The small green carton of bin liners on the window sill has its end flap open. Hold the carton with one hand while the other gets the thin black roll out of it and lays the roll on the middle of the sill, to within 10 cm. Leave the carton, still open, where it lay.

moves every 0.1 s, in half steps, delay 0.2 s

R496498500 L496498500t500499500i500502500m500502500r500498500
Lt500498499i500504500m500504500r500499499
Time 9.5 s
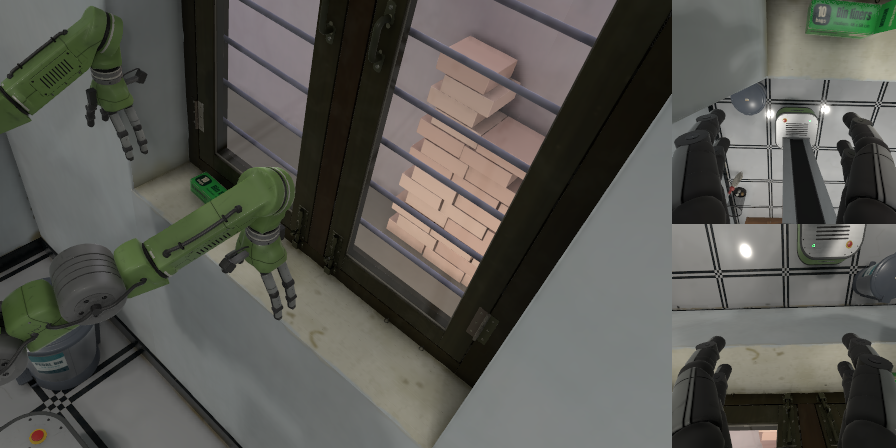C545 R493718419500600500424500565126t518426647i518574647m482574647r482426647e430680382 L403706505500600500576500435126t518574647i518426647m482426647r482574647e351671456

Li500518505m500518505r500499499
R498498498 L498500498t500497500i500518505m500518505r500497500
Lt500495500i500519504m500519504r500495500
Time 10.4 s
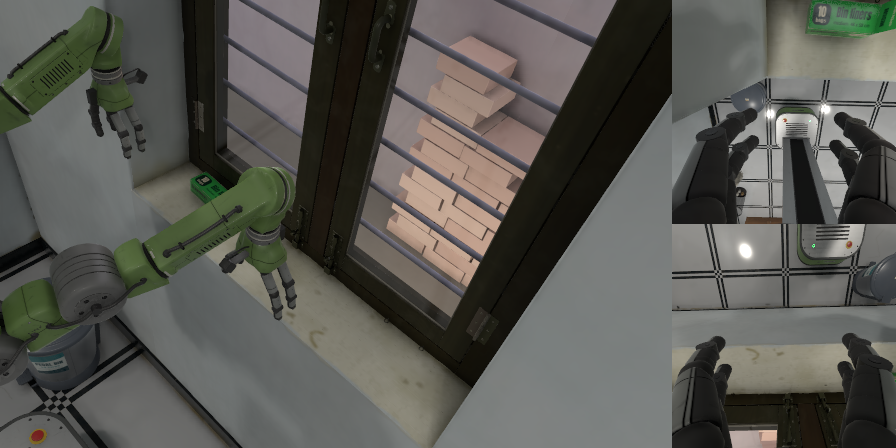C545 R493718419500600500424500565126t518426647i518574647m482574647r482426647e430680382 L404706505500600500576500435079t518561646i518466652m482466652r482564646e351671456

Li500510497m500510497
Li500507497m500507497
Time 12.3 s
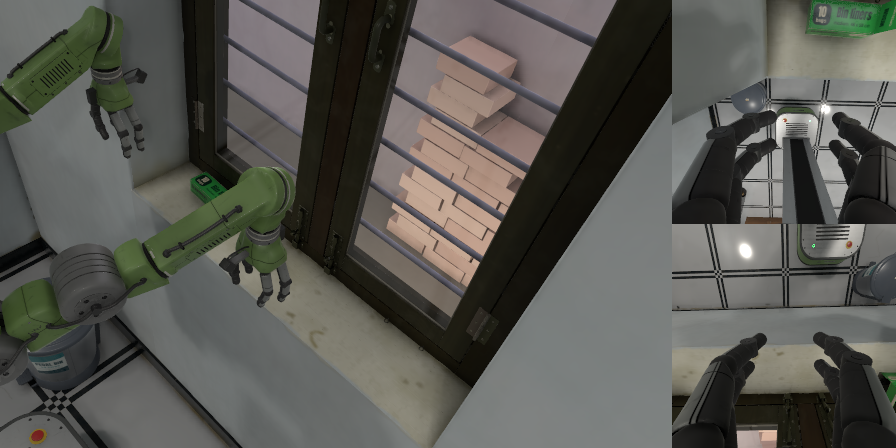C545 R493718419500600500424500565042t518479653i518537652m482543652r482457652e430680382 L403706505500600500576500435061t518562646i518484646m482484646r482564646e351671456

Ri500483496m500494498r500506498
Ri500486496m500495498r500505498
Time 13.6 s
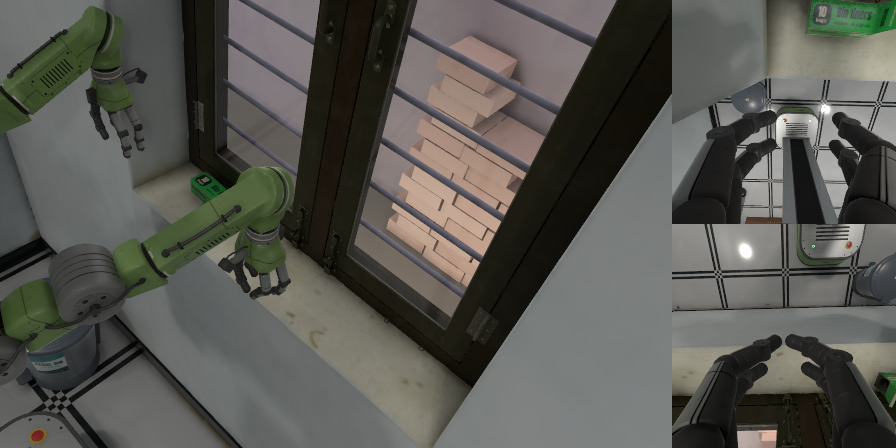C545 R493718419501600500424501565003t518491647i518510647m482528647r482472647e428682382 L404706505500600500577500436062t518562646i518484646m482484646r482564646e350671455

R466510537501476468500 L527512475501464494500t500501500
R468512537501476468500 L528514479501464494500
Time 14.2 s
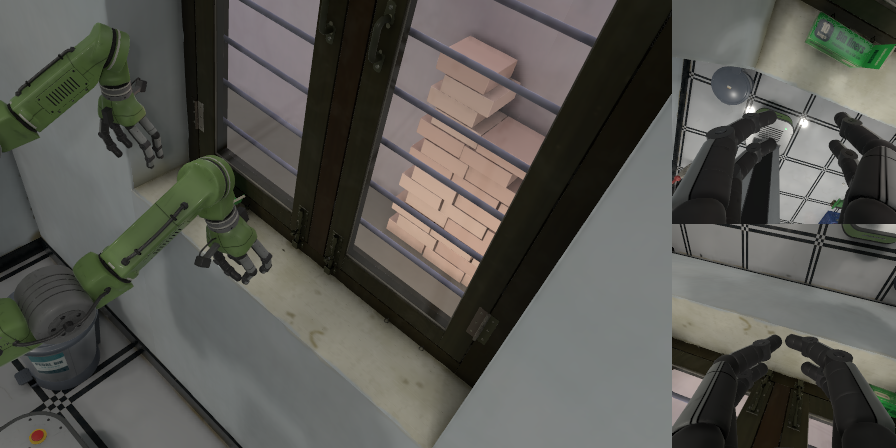C545 R485722432534594506414529542003t518491647i518510647m482528647r482472647e412698380 L414711498506600502596495472064t518564646i518484646m482484646r482564646e355682453

R470520537501476470500 L528524499501464494500
R470520535503476468500 L528524505501464492500
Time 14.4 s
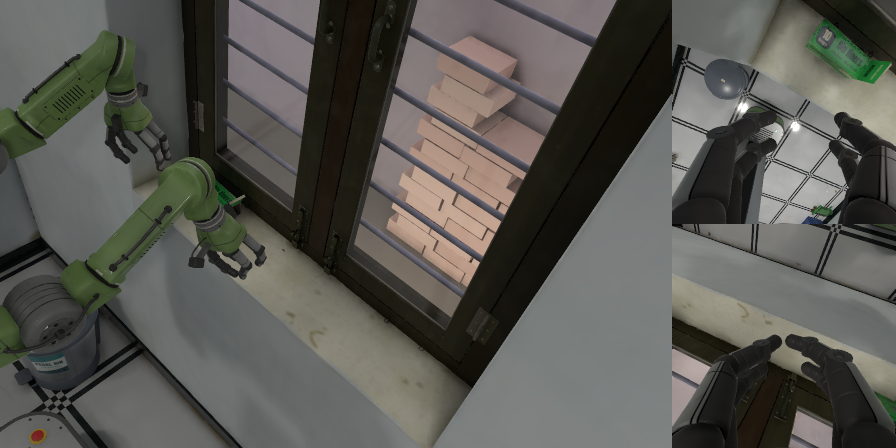C545 R482724436543590510414538535003t518491647i518510647m482528647r482472647e407702378 L418714497507600503599493485064t518564646i518484646m482484646r482564646e357685453

R468522535503476468500e478524484 L529526509501464492500e515522506
R470522535501476470500e481508486 L531528511501464494500e514514505
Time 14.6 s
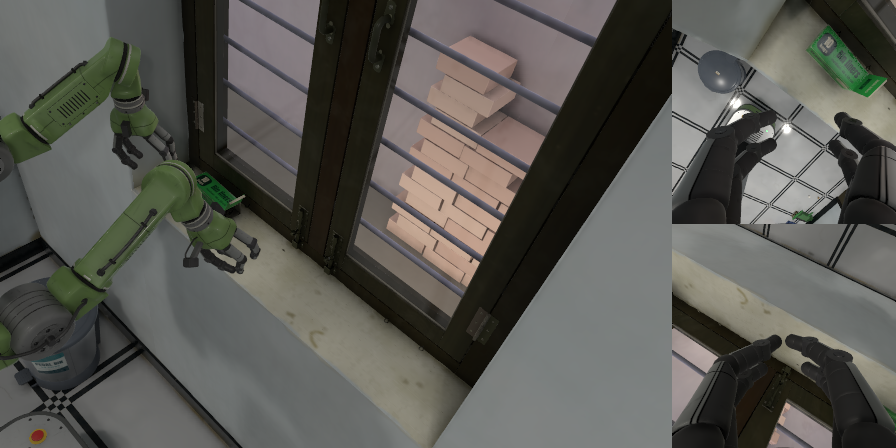C545 R480726441552584515416547527003t518491647i518510647m482528647r482472647e403707375 L421716497509600504600491499064t518564646i518484646m482484646r482564646e359688454

R472524535503476470500 L531530515501464494500
R472528533503476470500e484518480 L530534519501464492500e517524510
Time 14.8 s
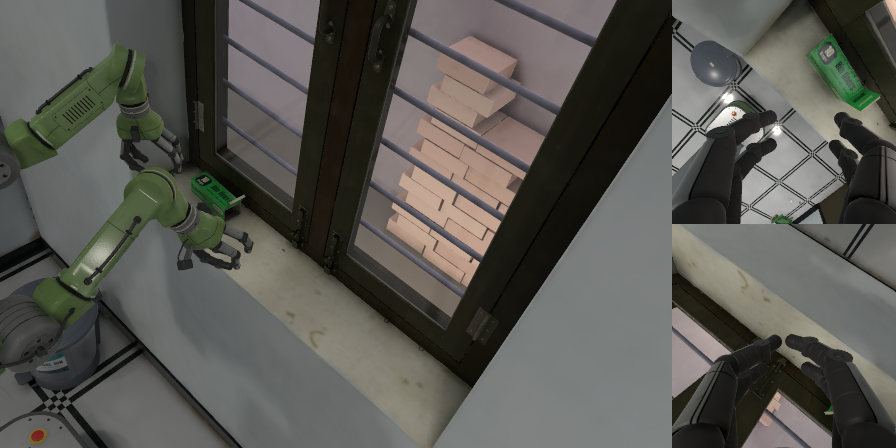C545 R477728445560578520420557520003t518491647i518510647m482528647r482472647e399708372 L425719499511599506599489513064t518564646i518484646m482484646r482564646e361689455

R472526535503476470500 L530534523501464492500
R470528535503474468500 L529536527501464494500
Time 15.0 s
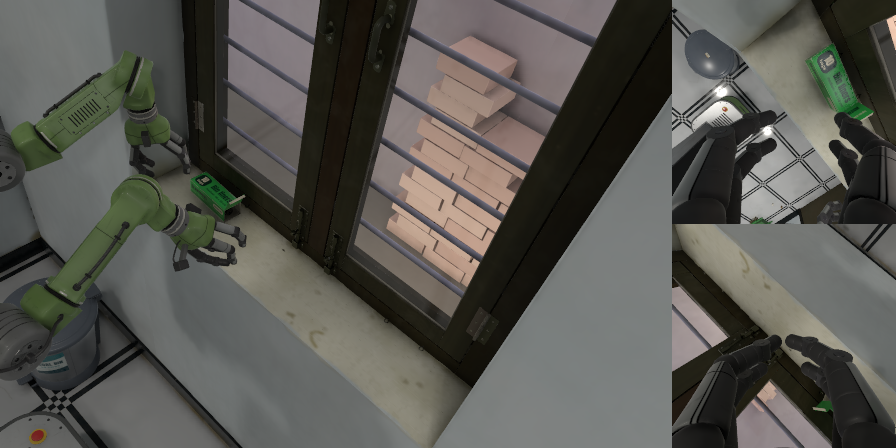C545 R474731449566571526425565513003t518491647i518510647m482528647r482472647e396711368 L428723501512599507596487526064t518564646i518484646m482484646r482564646e363692456

R472528535503474468500 L529538533503464494500
R474528535501476470500 L528540537503464492500
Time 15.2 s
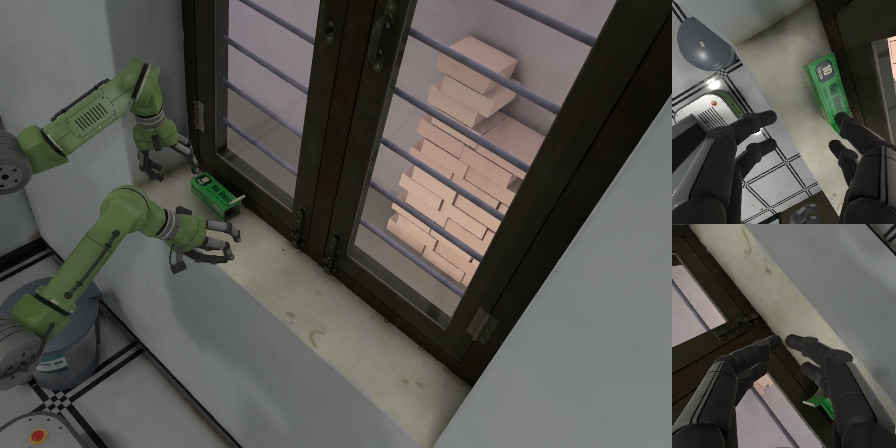C545 R471734453571563532432573507003t518490647i518510647m482528647r482472647e394714365 L432727503513599509591485539064t518564646i518484646m482484646r482564646e365694457

R474530535501476470500 L528542539501464492500
R474530535503476470500 L527544545501464494500
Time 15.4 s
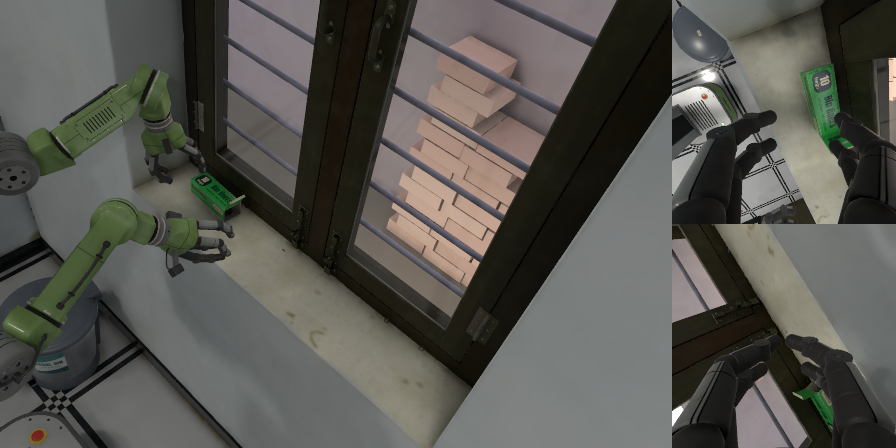C545 R469737458574554539441581502003t518490647i518510647m482528647r482472647e392717362 L435732507513599511585483551064t518564646i518484646m482484646r482564646e368695459

R475528532503478472500 L525542545503466494500
R482518518502486482500 L515524528503480494500
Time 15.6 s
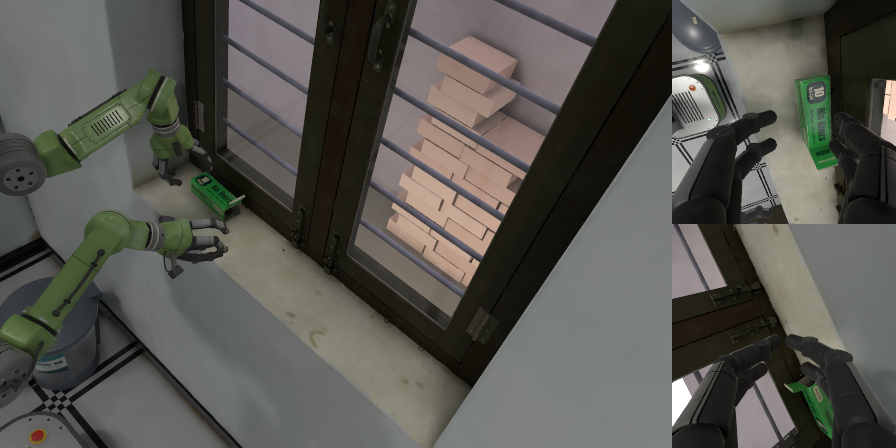C545 R466740462576545546450587497003t518490647i518510647m482528647r482472647e391720360 L439737512514598513576481562064t518564646i518484646m482484646r482564646e370696462

hold
R498498498 L496498498
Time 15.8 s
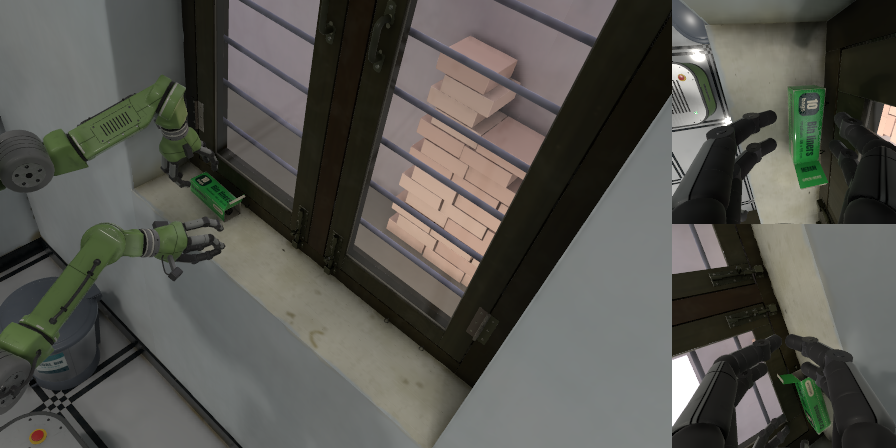C545 R464743466576538552459591494003t518491647i518510647m482528647r482472647e391722359 L442741517514598515568480570064t518564646i518484646m482484646r482564646e372695463

hold
L498498498500500500500
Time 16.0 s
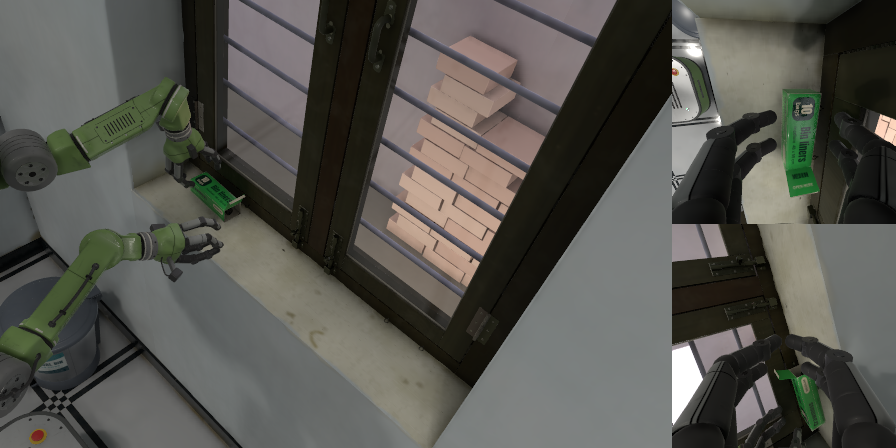C545 R463743466576537553460592494003t518491647i518510647m482528647r482472647e391722359 L442741517514598515568479571064t518564646i518484646m482484646r482564646e371696463

hold
L498500500
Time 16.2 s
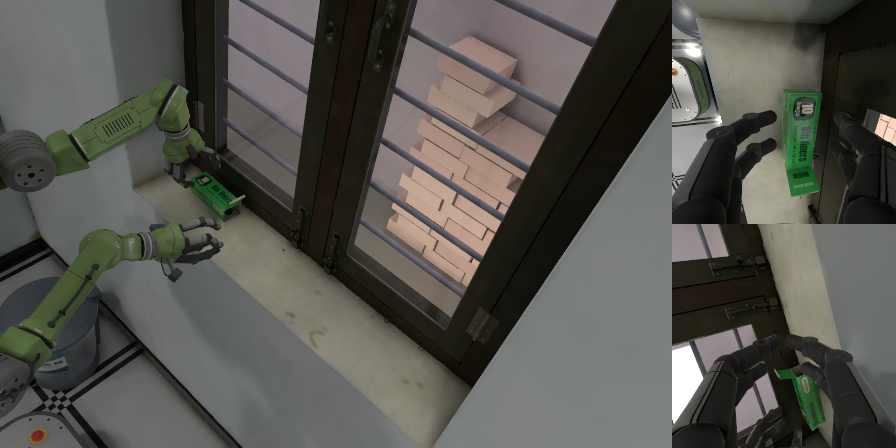C545 R463743466576537553460592494003t518491647i518510647m482528647r482472647e391722359 L442741517515598515568479571064t518564646i518484646m482484646r482564646e371696463

R500500500
hold
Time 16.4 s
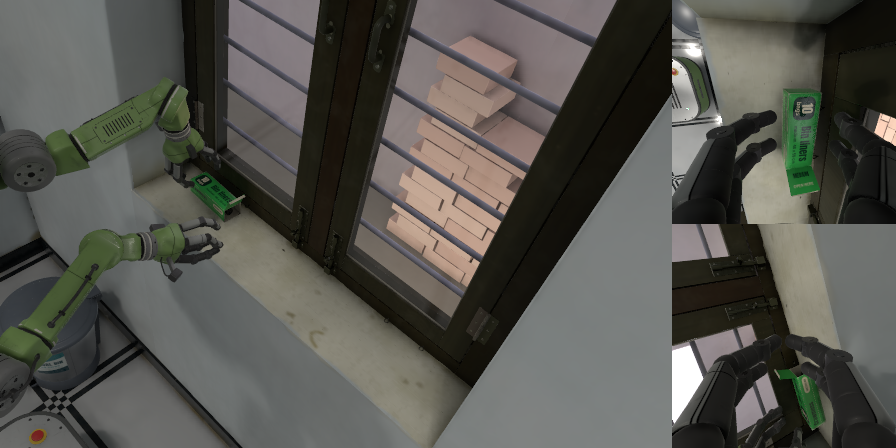C545 R463743466576537553460592494003t518491647i518510647m482528647r482472647e391722359 L442741517514598515568479571064t518564646i518484646m482484646r482564646e372696463

hold
hold
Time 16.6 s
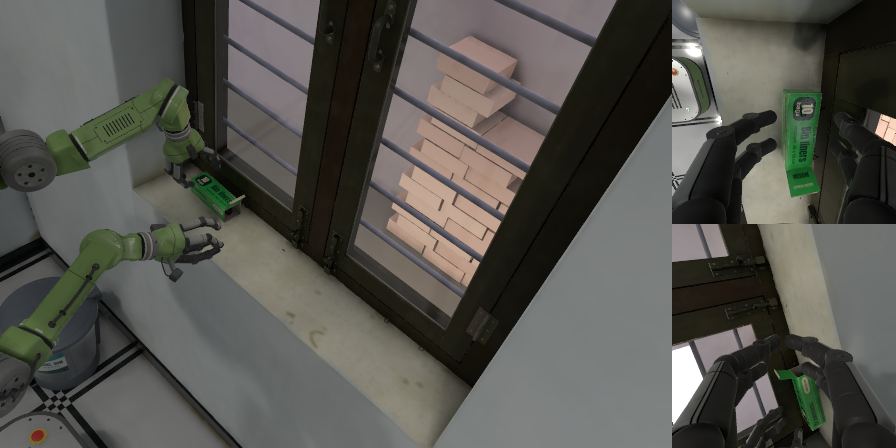C545 R464743466576537553460591494003t518491647i518510647m482528647r482472647e391722359 L442741517514598515568479571064t518564646i518484646m482484646r482564646e371696463

L510532505t500501500
L521562512
L515562510
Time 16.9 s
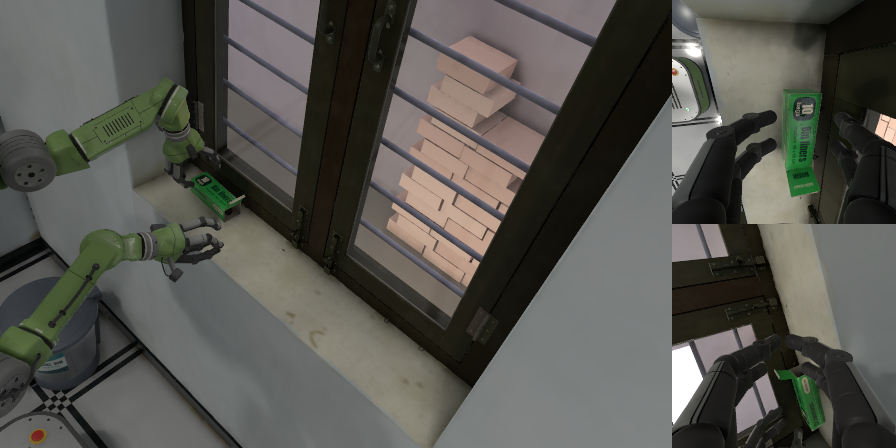C545 R464743466576537553460592494003t518491647i518510647m482528647r482472647e391722359 L442742517515598515568479571064t518564646i518484646m482484646r482564646e372696464

R500498500 L508546505
L500532500
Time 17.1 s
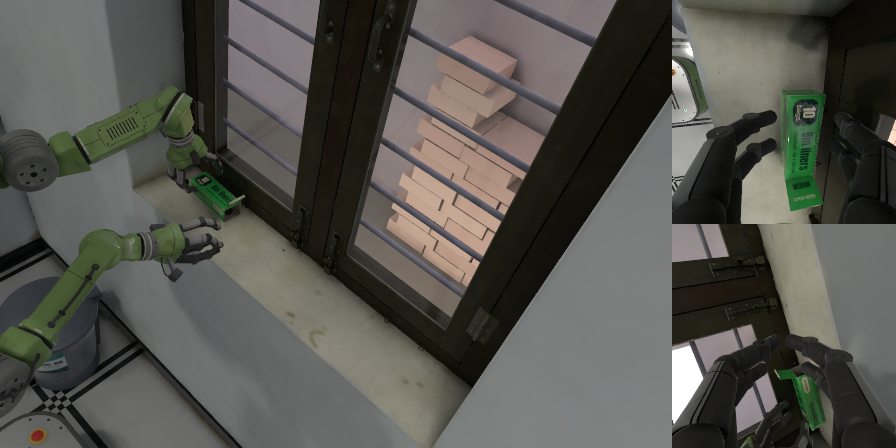C545 R464743466576537553460592494003t518491647i518510647m482528647r482472647e391722359 L445750519514598515568480571065t518565646i518484646m482484646r482564646e374696465

L496520498
L496510496
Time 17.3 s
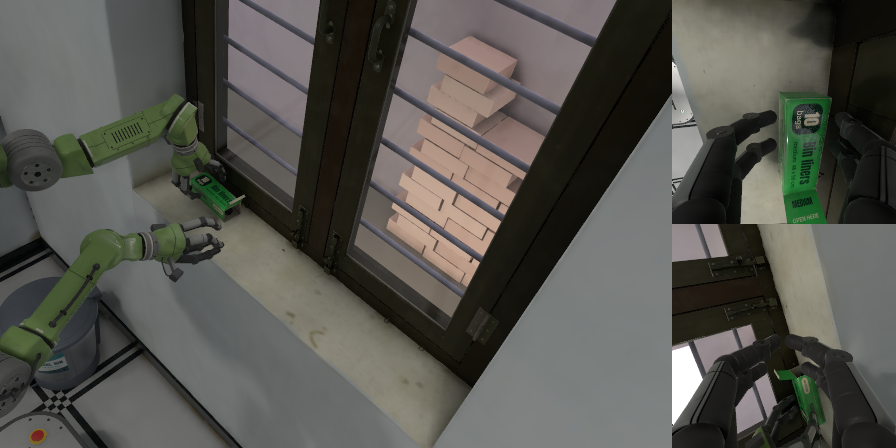C545 R464743466576537553460591494003t518490647i518510647m482528647r482472647e391722359 L446755519514598515568480571065t518565646i518484646m482484646r482564646e374697465

hold
hold
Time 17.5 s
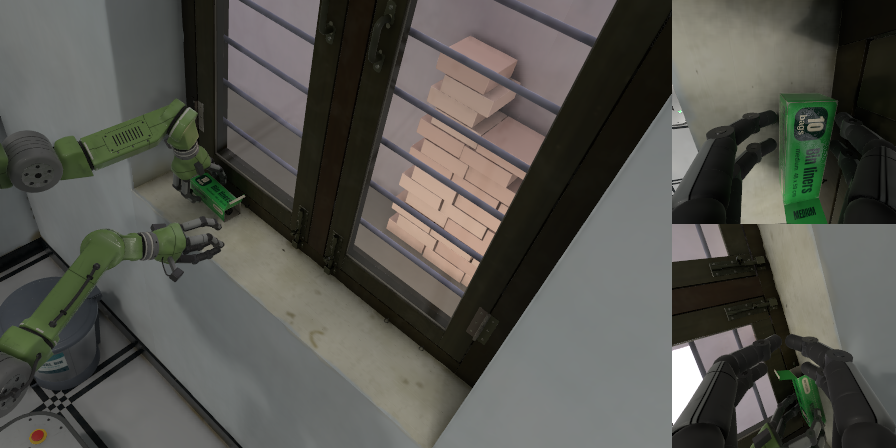C545 R464743466576537553460591494003t518491647i518510647m482528647r482472647e391722359 L445757519514598515568480571065t518565646i518484646m482484646r482564646e373698464

hold
hold
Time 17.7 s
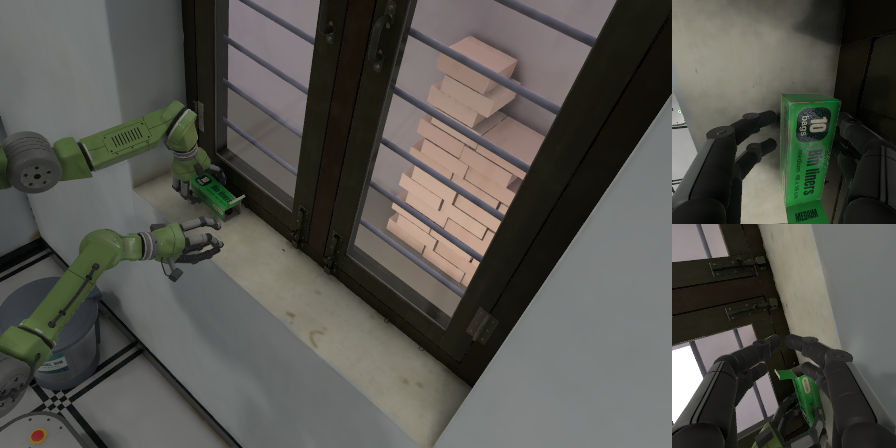C545 R464743466576537553460592494003t518491647i518510647m482528647r482472647e391722359 L445757519514598515568479571065t518565646i518484646m482484646r482564646e373698464

Lt500486500i500502500m500502500r500496500
Lt500484500i500505500m500505500r500494500
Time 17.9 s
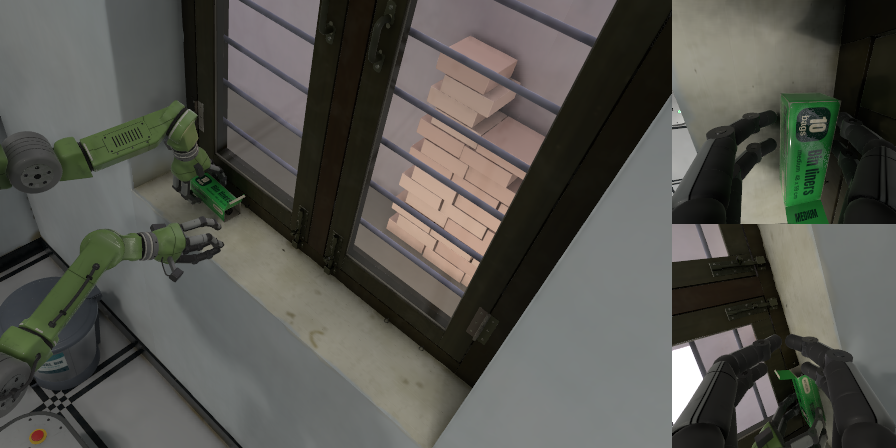C545 R464743466576537553460591494003t518491647i518510647m482528647r482472647e391722359 L445757519514598515568479571065t518565646i518484646m482484646r482564646e373698464

Lt500485500r500494500
Lt500495500i500499500m500505500r500494500
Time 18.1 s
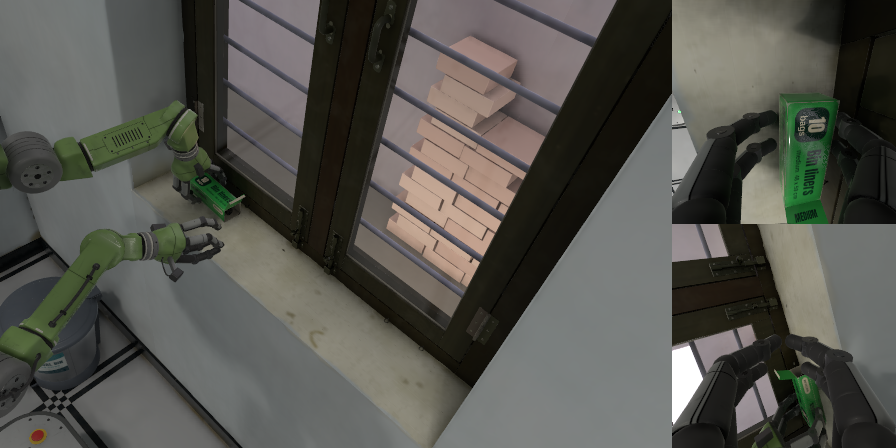C545 R464743466576537553460591494003t518491647i518510647m482528647r482472647e391722359 L445757519514598515568479571053t518555646i518485647m482485646r482561646e373698464

Lm500500499r500494501
Li500500499m500500499r500494500
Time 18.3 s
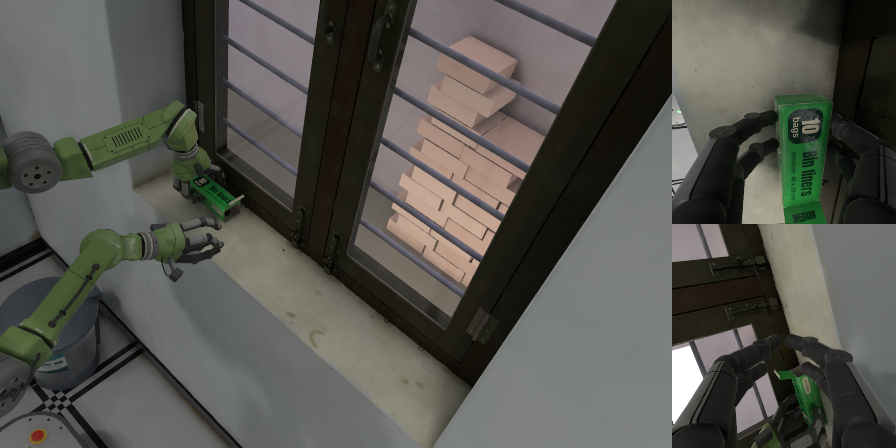C545 R464743466576537553460592494003t518491647i518510647m482528647r482472647e391722359 L445756519514598515568479571051t518552646i518485647m482487647r482558646e373698464

Lr500494500
hold
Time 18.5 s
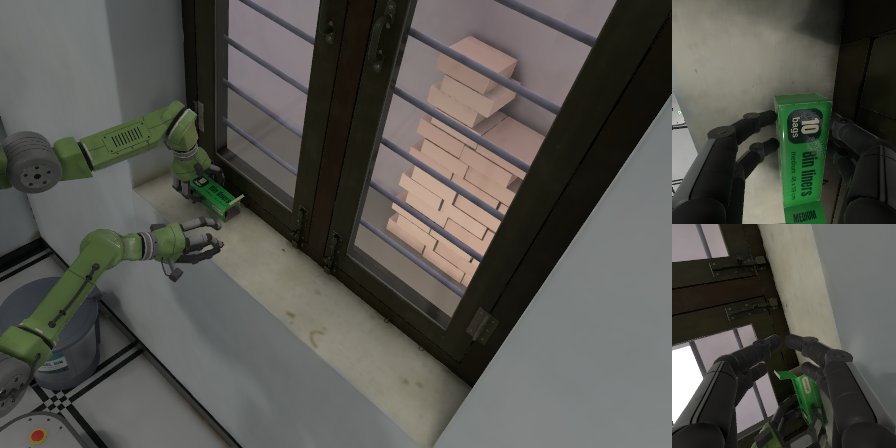C545 R464743466576537553460591494003t518491647i518510647m482528647r482472647e391722359 L445757519514598515568479571052t518552646i518484647m482486647r482554647e373697464

Lt500492500i500506498m500505498
Lt500489500i500511496m500511496r500491501
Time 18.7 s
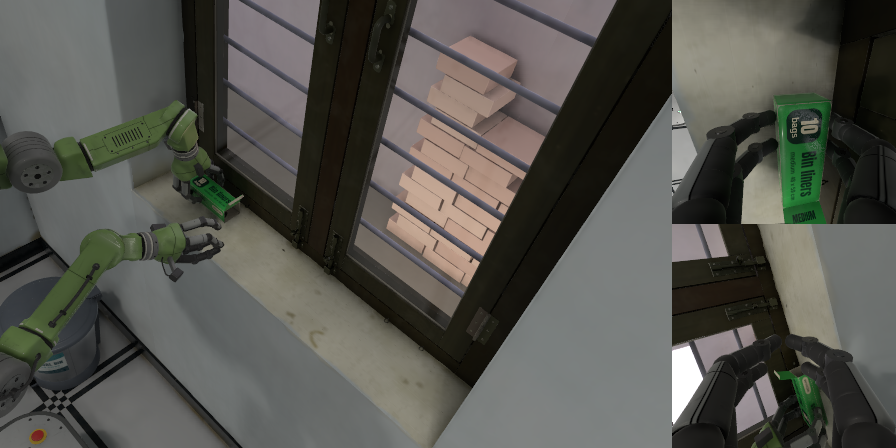C545 R464743466576537553460591494003t518491647i518510647m482528647r482472647e391722359 L445757519514598515568479571052t518552646i518483647m482485647r482553646e373697464

R498498500 L496494498t500486500i500515494m500515494r500486501
R497500506 L493466493504508500500i500515494
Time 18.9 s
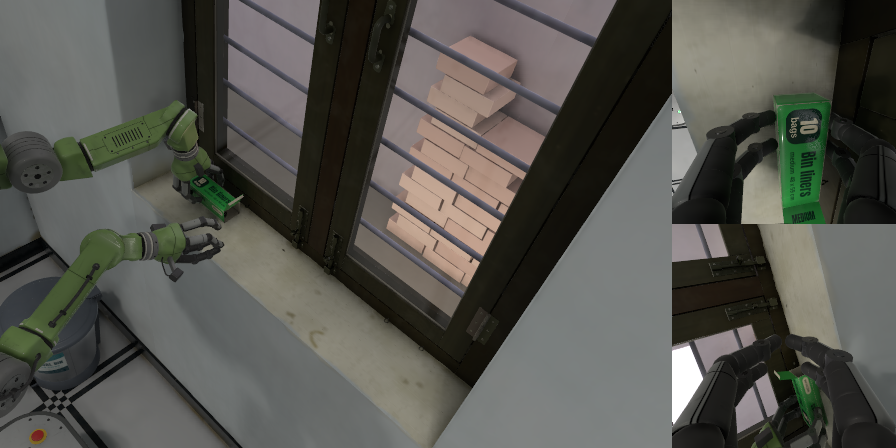C545 R464743466576537553460591494003t518490647i518510647m482528647r482472647e391722359 L445757519514598515568479571050t518550646i518484647m482486646r482552646e373698464

R497502514 L491438491506516503500
R494502521 L489434489508522505500t500489500i500516494m500515494
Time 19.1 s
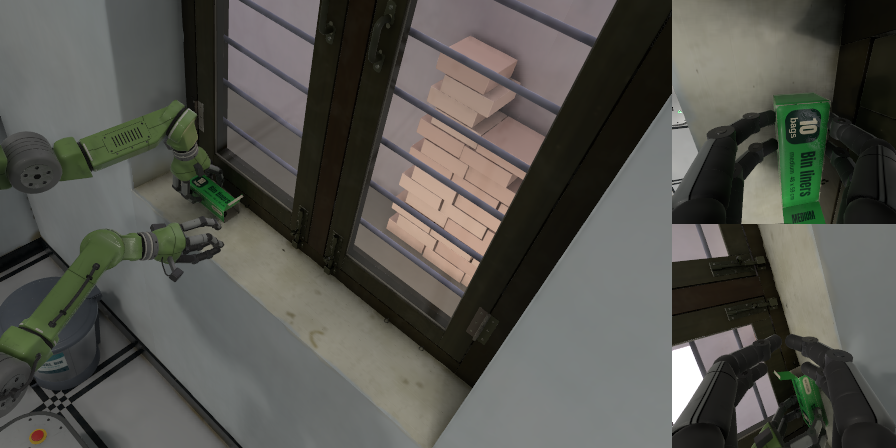C545 R464743467576537553460591494003t518491647i518510647m482528647r482472647e391722360 L445754519515598516569478569048t518548646i518484646m482486646r482551647e373698464

R493502527 L489444487510526505500i500515494
R493504531 L489456487510526505500
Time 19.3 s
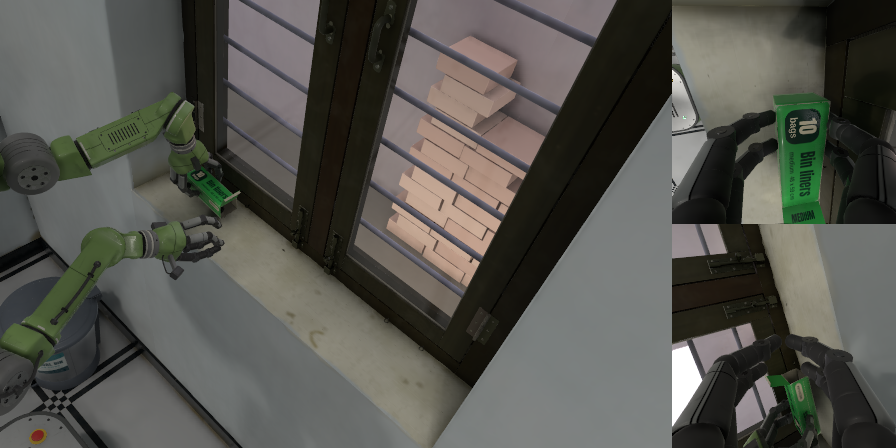C545 R463744469576537553460592494003t518491647i518510647m482528647r482472647e392722362 L444747518515597518575478562048t518548646i518484646m482486646r482550647e372697463

R492506533 L489462491510526505500
R494504534 L489466491510526505500
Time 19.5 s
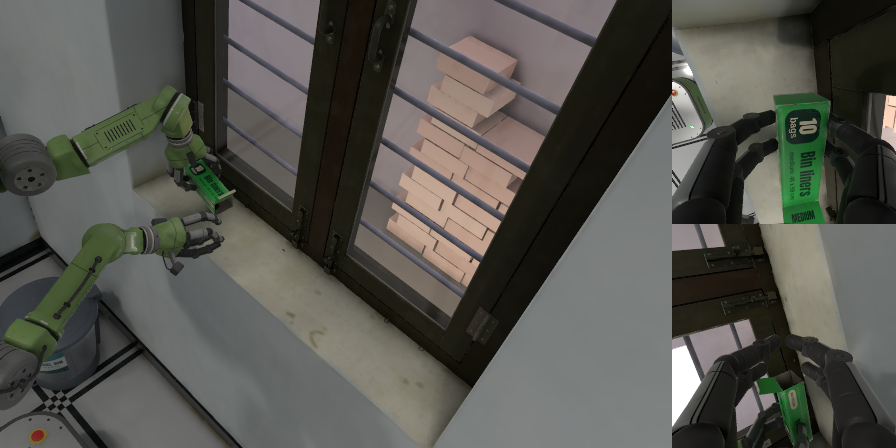C545 R463744472577537553460592494003t518491647i518510647m482528647r482472647e393722365 L443742516515597520581477554048t519548646i518484646m482487646r482551647e371697461

R495502530 L491472491508524505500
R494500517 L495482493504516502500
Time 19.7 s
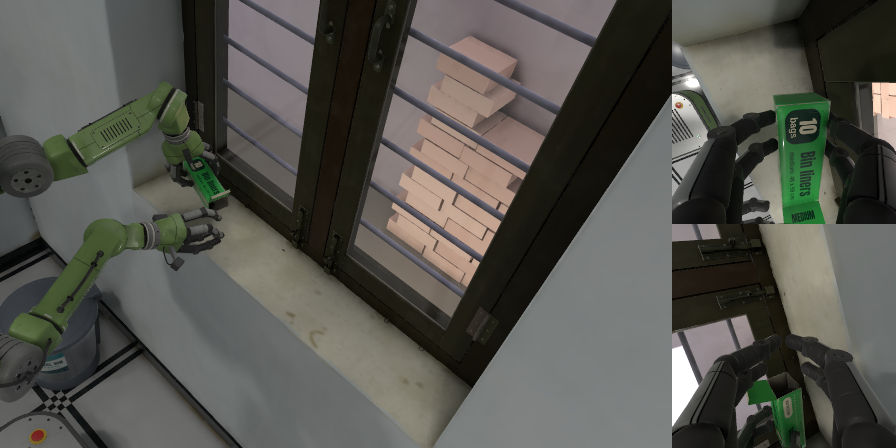C545 R462745476577537553460592494003t518490647i518510647m482528647r482472647e394722369 L442738516515596522586476544048t519548646i518484646m482487646r482551647e370697460

hold
hold
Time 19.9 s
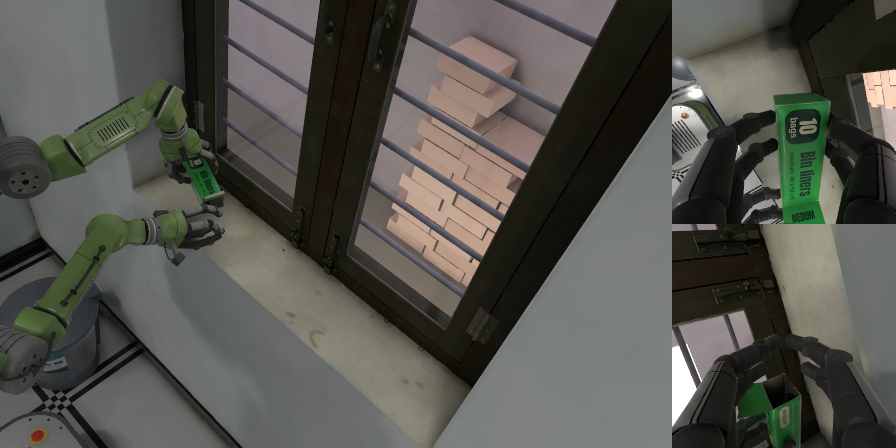C545 R462745479577537553460592494003t518491647i518510647m482528647r482472647e394722371 L442736515516596523590476538048t519548646i518484646m482487646r482551647e370697459

hold
hold
hold
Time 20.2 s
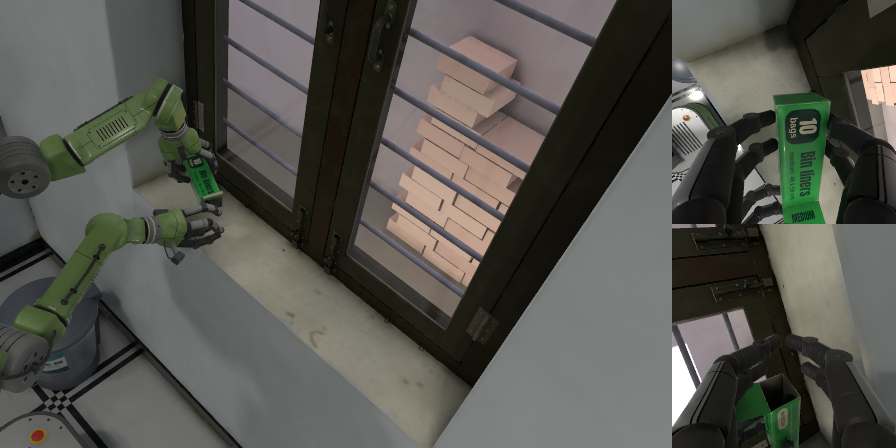C545 R462745479576537553460592494003t518491647i518510647m482528647r482472647e394722371 L442736515516596522590477538048t519548646i518484646m482487646r482551647e370697459

R493504511513500507500 L501484492516502504500
R486510523527500515500 L503468486531504507500
R488512517533498515500 L506464481535504512500
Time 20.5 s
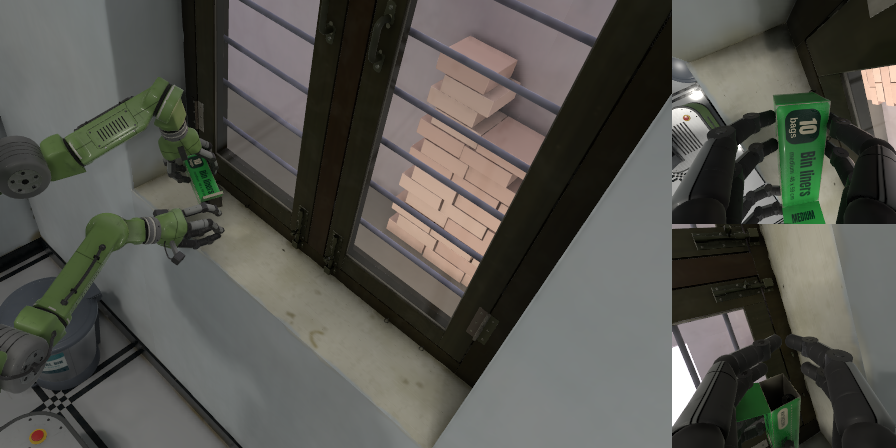C545 R462745479576537553459591495003t518490647i518510647m482528647r482472647e394723371 L442736515515596524590477537048t519548646i518484646m482487646r482551647e370697458

R493512507535498516500 L508468479535502516500
R496514502534500518500 L511474475534500518500
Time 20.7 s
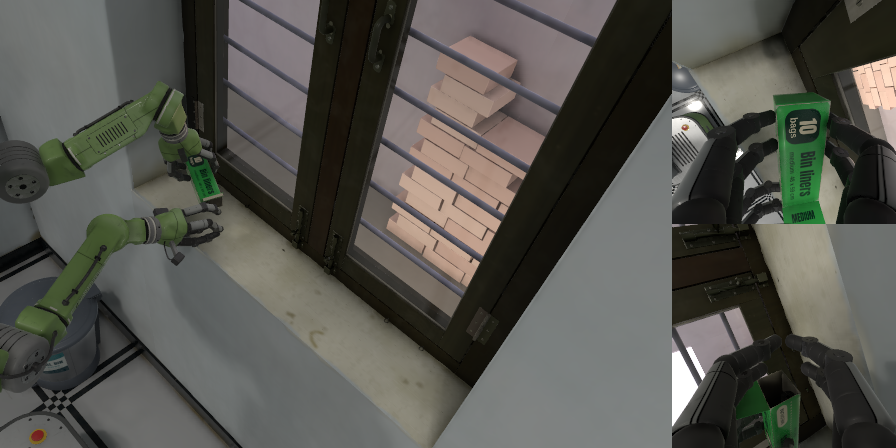C545 R460747482574535558454589506003t518491647i518510647m482528647r482472647e394725371 L442732514513592536591475532048t519548646i518484646m482487646r482551647e371698453

R496516502532500517500 L511476475532498517500
R496516502532500517500 L511476475532498517500
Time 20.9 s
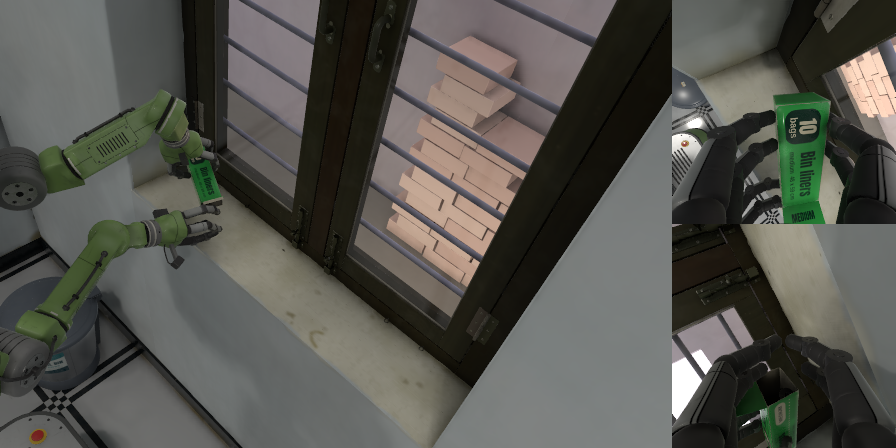C545 R460748483572532562448584517003t518491647i518510647m482528647r482472647e394726369 L443729512507588548593476529048t519548646i518484646m482487646r482551647e373698449

R496514504531500515500 L511478475530500517500
R498506502519500508500 L506486483519500510500
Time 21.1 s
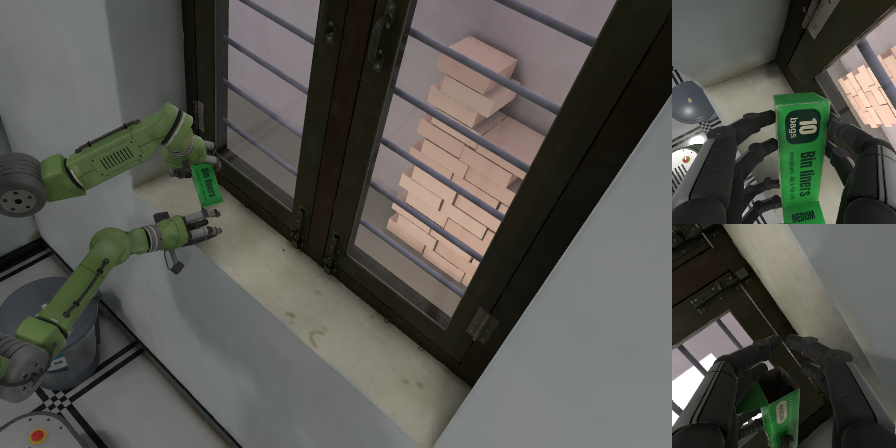C545 R460750483570529566443578527003t518491647i518510647m482528647r482472647e394728368 L445726510502581558594479527048t519548646i518484646m482487646r482551647e375697445

R498502500
hold
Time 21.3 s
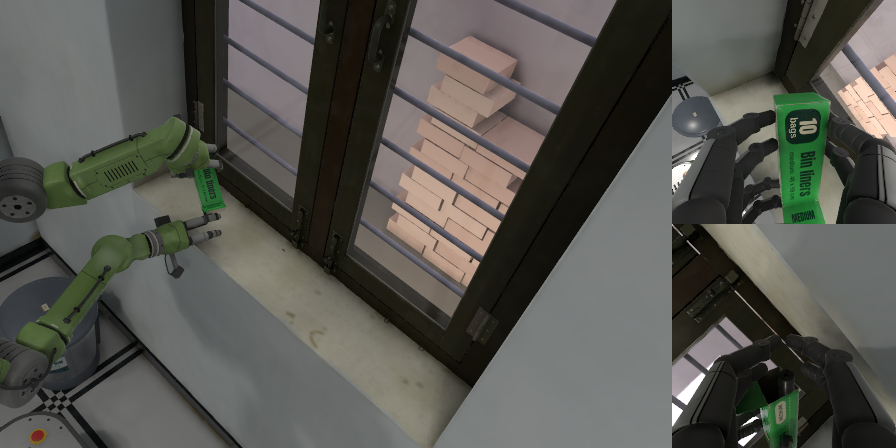C545 R459752484569525568439571535003t518490647i518510647m482528647r482472647e393730367 L446724507497575566595482524048t519548646i518484646m482487646r482551647e377697442

hold
hold
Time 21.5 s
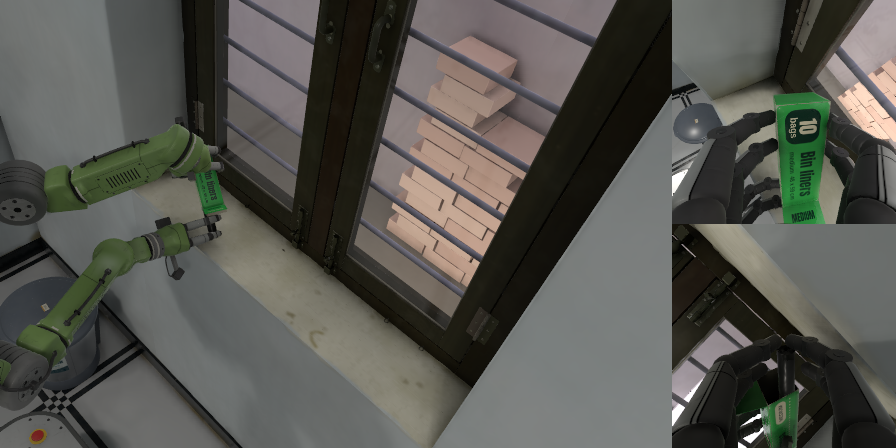C545 R460751484568524569439571536003t518490647i518510647m482528647r482472647e393730367 L446724507496574567595482525048t519548646i518484646m482487646r482551647e377697442

hold
R496498498
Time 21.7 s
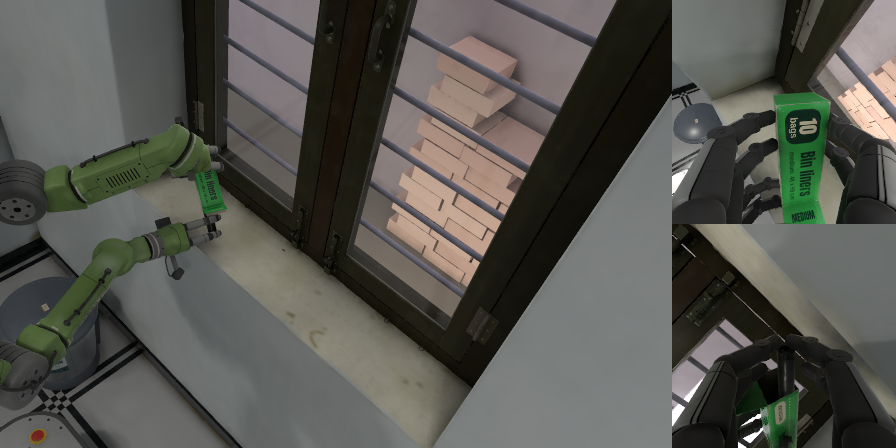C545 R459751484568524569439571535003t518490647i518510647m482528647r482472647e393730367 L446724507497574567595482525048t519548646i518484646m482487646r482551647e377697442

hold
hold
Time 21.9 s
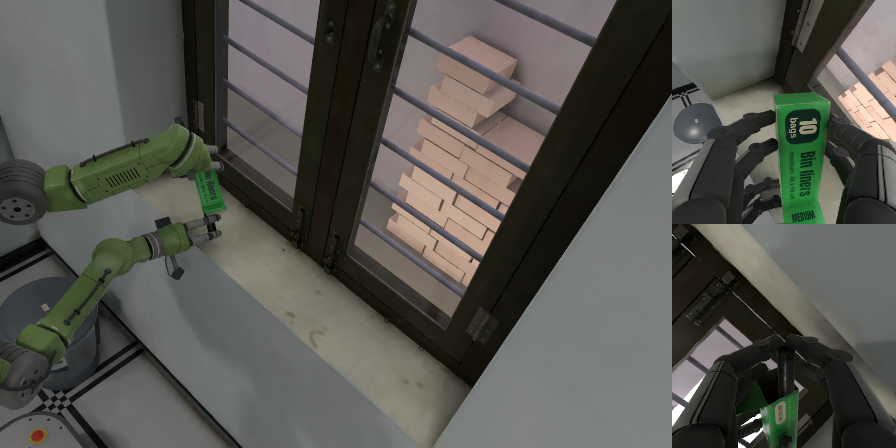C545 R459752484568524569439571535003t518490647i518510647m482528647r482472647e393730367 L446724507497574567595482525048t519548646i518484646m482487646r482551647e377697442

R498498500
Li500514495m500514495
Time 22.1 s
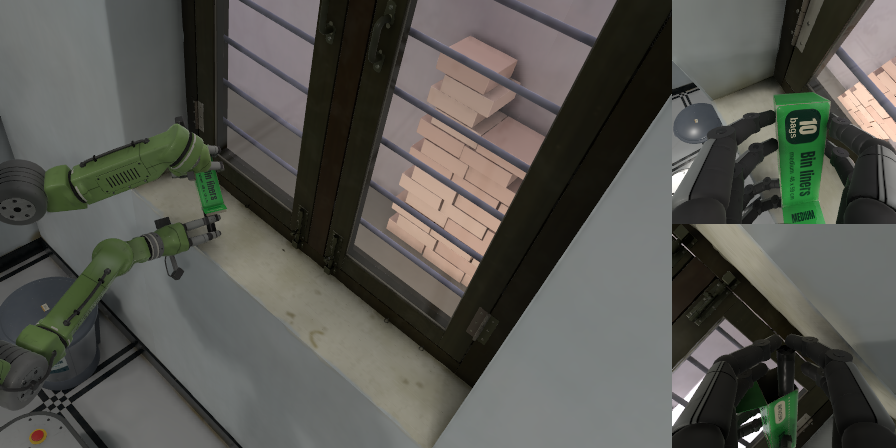C545 R459751484568524569439571535003t518490647i518510647m482528647r482472647e393730367 L446724507497574567595482525048t519548646i518484646m482487646r482551647e377697442

Rt500502500i500496500m500497500r500503500
Rt500505500i500494500m500495500r500505500
Rm500495500r500505500
Rt500504500m500495500r500505500
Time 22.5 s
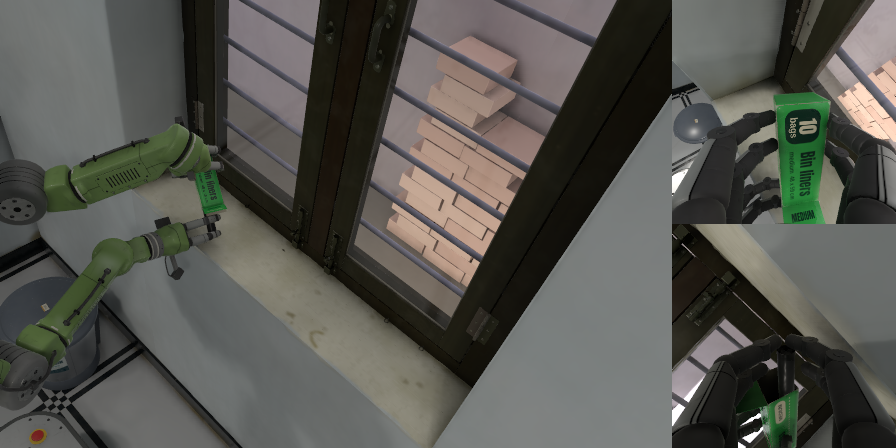C545 R459751484568525569439571535001t518491647i518508647m482527647r482473647e393730367 L446724507497574567595482525048t519548646i518484647m482486647r482550647e377697442

Rm500495500r500505500
Rm500495500r500505500
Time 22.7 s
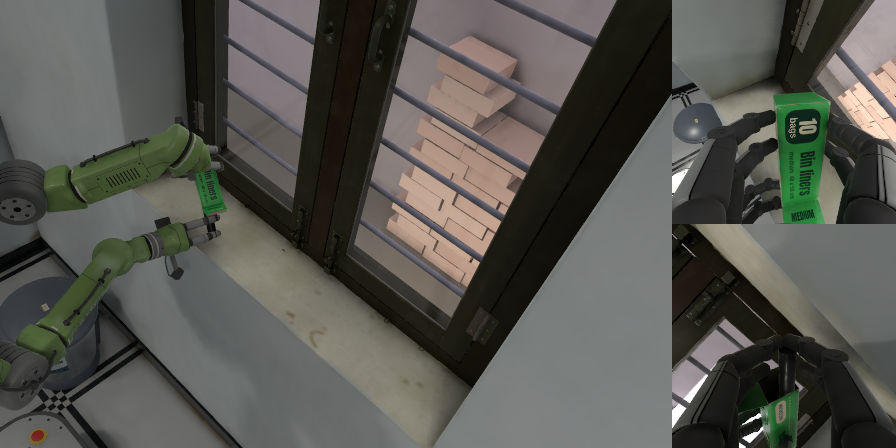C545 R459751484568524569439571535000t518493647i518507648m482524647r482476647e393730367 L446724507497574567595482525048t519548646i518484647m482486647r482550647e377697442

Rm500495500r500505500
Rm500494500r500505500
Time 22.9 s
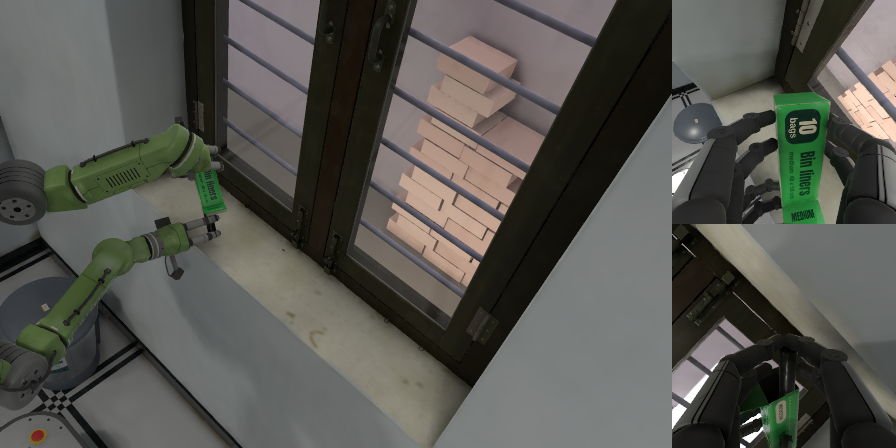C545 R459751484568524569439571535000t518494648i518507648m482521647r482479647e393730367 L446724507497574567595482525048t519548646i518484647m482486647r482550647e377697442

Rm500494500r500505500
Rm500499500r500506500
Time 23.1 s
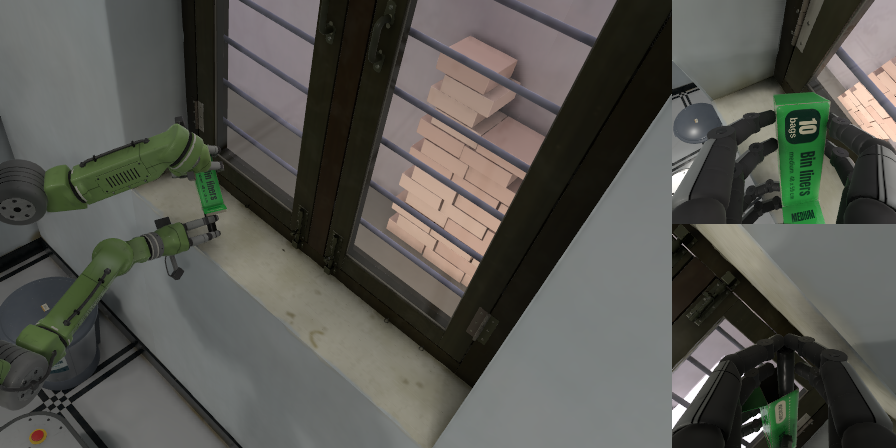C545 R459751484568525569439571535000t518494648i518507648m482519647r482482647e393730367 L446724507497574567595482525048t519548646i518484647m482486647r482550647e377697442

Rt500506498i500490496m500494498r500506498
Rt500510495i500484492m500487494r500512494
